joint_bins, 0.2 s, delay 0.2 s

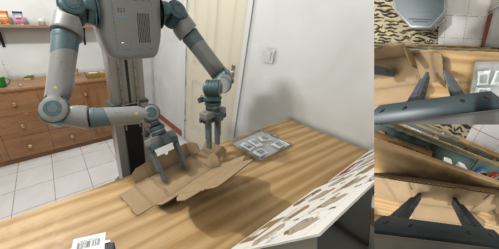R joints 31 24 -76 103 4 -73 68, 538 -44 19, 58 10 -81, -17 99 0, 99. L joints 30 31 -52 107 37 -97 63, 506 182 67, 12 1 -99, -17 99 -1, 47. Torso joints 904. Base. Camera 1107 -374 567, -74 50 -45, 55 83 2

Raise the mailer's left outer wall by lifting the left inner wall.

128 128 128 129 128 128 129 198 128 128 127 128 127 127 128 15 128 128 128 128
